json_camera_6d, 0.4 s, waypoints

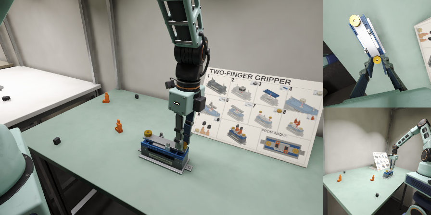R 68 107 549, -1 88 47, 65 -35 67, 27. Base. Camera 460, 1 -88 -47
{"arm": {"position": [0.068, 0.107, 0.549], "rotation": [-0.759, -0.313, 0.571, 0.651, -0.347, 0.675], "gripper": 0.027}, "base": [0.000, 0.000, 0.000]}

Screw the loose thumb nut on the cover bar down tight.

{"arm": {"position": [0.069, 0.107, 0.549], "rotation": [-0.760, -0.313, 0.570, 0.650, -0.347, 0.676], "gripper": 0.016}, "base": [0.001, 0.000, 0.000]}
